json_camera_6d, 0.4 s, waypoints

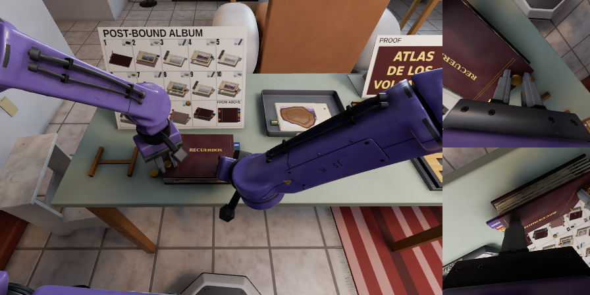R 17 50 565, -22 -3 97, -95 -23 -23, 0. L -144 43 572, -1 59 80, -84 44 -33, 23. Base. Head 4 53. Camera 545, 0 -60 -80
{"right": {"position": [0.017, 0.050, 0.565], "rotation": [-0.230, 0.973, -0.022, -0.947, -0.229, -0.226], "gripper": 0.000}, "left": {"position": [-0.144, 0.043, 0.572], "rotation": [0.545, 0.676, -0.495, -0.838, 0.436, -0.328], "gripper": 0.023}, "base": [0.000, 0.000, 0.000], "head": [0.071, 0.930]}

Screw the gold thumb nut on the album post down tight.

{"right": {"position": [0.017, 0.051, 0.568], "rotation": [-0.229, 0.973, -0.027, -0.947, -0.230, -0.223], "gripper": 0.000}, "left": {"position": [-0.144, 0.043, 0.574], "rotation": [-0.490, 0.699, -0.521, -0.872, -0.394, 0.292], "gripper": 0.013}, "base": [0.000, 0.000, 0.000], "head": [0.072, 0.929]}
